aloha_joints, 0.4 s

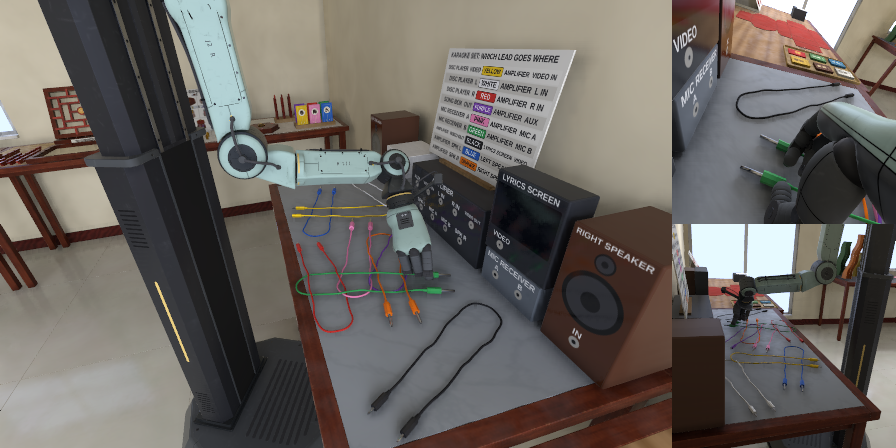R joints -23 -3 86 -40 -83 118, 501 27 818, 29 4 -96, 10 -100 -1, 11, tips 22 35 128, 24 78 130, 8 52 90, -13 48 80. Torso joints 803. Base. Camera 462 -630 1310, -23 84 -49, 97 22 -6
[-0.407, -0.047, 1.503, -0.699, -1.443, 2.067, 0.09, 0.022, 0.035, 0.128, 0.024, 0.078, 0.130, 0.008, 0.052, 0.090, -0.013, 0.048, 0.080, 0.803, 0.000, 0.000, 0.000]

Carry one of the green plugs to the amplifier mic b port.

[-0.401, -0.020, 1.414, -0.708, -1.383, 2.093, 0.09, 0.022, 0.036, 0.128, 0.024, 0.078, 0.130, 0.008, 0.052, 0.090, -0.013, 0.048, 0.080, 0.803, 0.000, 0.000, 0.000]
